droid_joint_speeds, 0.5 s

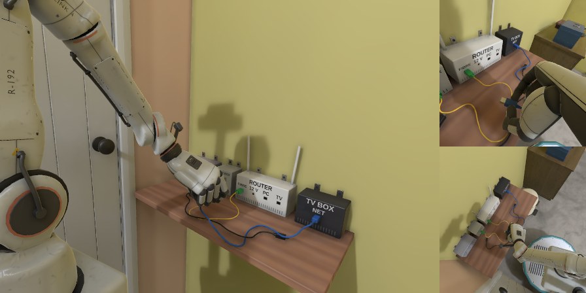R joints -2 -3 141 126 -46 -20, 510 -108 882, 37 4 -93, 7 -100 -1, 2, tips 25 50 154, 26 82 156, 9 64 89, -14 61 79, -31 60 72. Torso joints 453. Base. Camera -111 -432 1228, 88 41 -23, 44 -90 5

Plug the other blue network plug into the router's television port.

[0.48, 0.25, -0.27, -0.05, 0.07, -0.08, 1.00, 0.000, 0.000, 0.000, 0.000, 0.000, 0.000, 0.000, 0.000, 0.000, 0.000, 0.000, 0.000, 0.000, 0.000, 0.000, 0.000, 0.000, 0.000, 0.000]
